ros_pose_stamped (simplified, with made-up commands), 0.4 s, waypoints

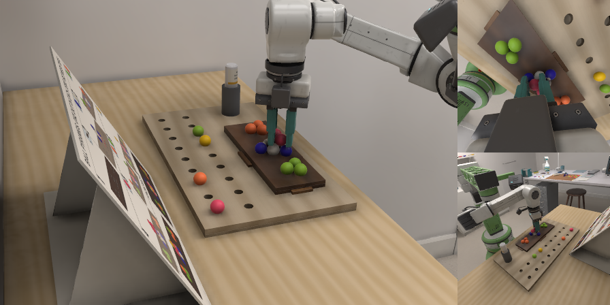R 747 117 64, 0 0 -100, 96 -29 0, 23. Camera 954 1120 532, -10 -89 -44, -99 10 1
pose: {position: {x: 0.7470, y: 0.1169, z: 0.0638}, orientation: {x: -0.804, y: -0.595, z: 0.001, w: 0.001}}
gripper: {position: 0.0228}

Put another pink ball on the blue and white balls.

pose: {position: {x: 0.7470, y: 0.1167, z: 0.0630}, orientation: {x: -0.803, y: -0.596, z: 0.000, w: -0.002}}
gripper: {position: 0.0331}
